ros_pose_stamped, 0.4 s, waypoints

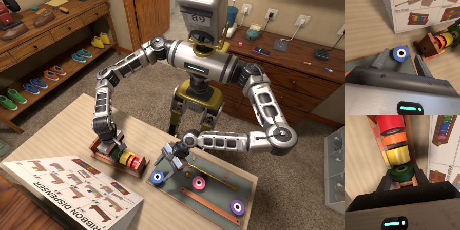R 535 -185 70, 10 10 -99, 99 8 10, 55. L 514 41 94, 60 -34 -73, -50 -87 0, 68. Base. Camera 688 178 799, -53 -27 -81, -47 88 1
right_pose: {position: {x: 0.5346, y: -0.1848, z: 0.0702}, orientation: {x: -0.673, y: -0.736, z: -0.071, w: 0.000}}
right_gripper: {position: 0.0548}
left_pose: {position: {x: 0.5138, y: 0.0412, z: 0.0938}, orientation: {x: 0.898, y: -0.238, z: 0.358, w: 0.094}}
left_gripper: {position: 0.0678}
base: {forward: 0.0000, left: 0.0000, turn_left: 0.000}

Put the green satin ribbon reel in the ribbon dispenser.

right_pose: {position: {x: 0.5347, y: -0.1839, z: 0.0678}, orientation: {x: -0.673, y: -0.736, z: -0.071, w: 0.000}}
right_gripper: {position: 0.0457}
left_pose: {position: {x: 0.5191, y: 0.0380, z: 0.0849}, orientation: {x: 0.898, y: -0.237, z: 0.358, w: 0.094}}
